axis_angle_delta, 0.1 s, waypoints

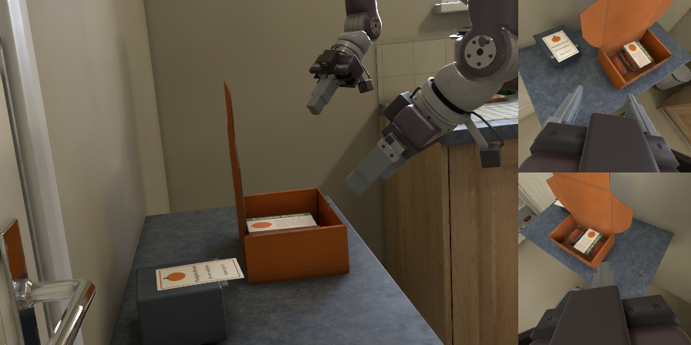R 404 -210 227, 59 48 -65, 65 -75 5, 0. L 407 229 185, 55 -46 -69, -64 -77 0, 78. Base. Camera 620 1054 398, -7 -97 -23, -99 9 -9

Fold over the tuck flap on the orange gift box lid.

right position: 4.7 2.8 4.5; rotation: 0.00 -0.20 0.98 12.2; gripper: 0.0
left position: 4.8 -0.6 1.5; rotation: 0.05 0.01 -1.00 13.5; gripper: 6.0
base: 0.0 0.1 -0.1
